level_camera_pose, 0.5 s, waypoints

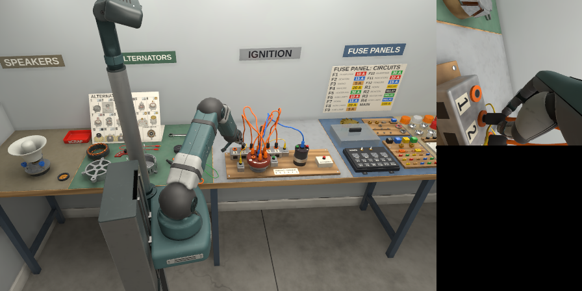R 113 934 1329, 53 81 26, -26 -13 96, 2, tips 12 34 124, 16 59 126, 6 43 69. Base. Camera 1895, -1 58 81, 100 2 0
R528734582553581526474487596002t500500500i500500500m500500500 B500500500

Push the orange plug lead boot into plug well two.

R529738580553582524475488596000t504507499i502489497m500500501
